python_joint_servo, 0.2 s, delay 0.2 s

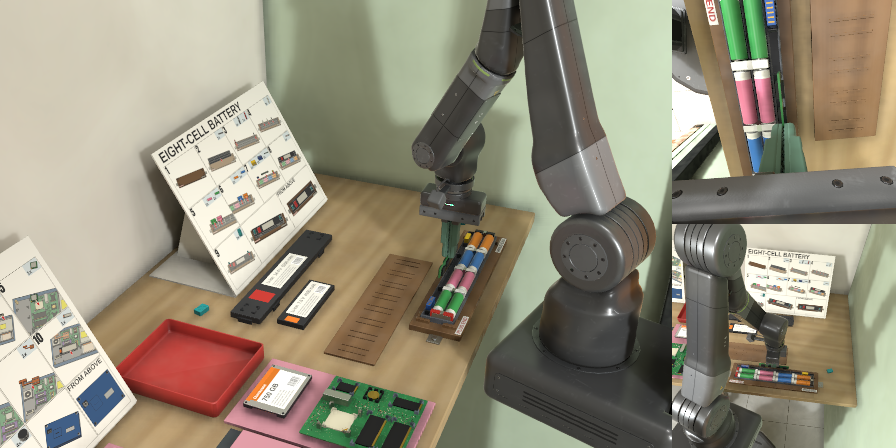R joints 3 31 120 1 30 -110, 367 -82 70, 0 1 -100, 96 28 0, 1. Torso joints 456. Base. Camera -291 1043 842, 56 -67 -49, -77 -64 -1
arm.servo_j([0.059, 0.537, 2.086, 0.012, 0.518, -1.927])
arm.gripper.move(0.001)
torso.move(0.456)
base.move(0.000, 0.000, 0.000)

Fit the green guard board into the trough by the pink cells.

arm.servo_j([0.079, 0.558, 2.095, -0.004, 0.490, -1.934])
arm.gripper.move(0.000)
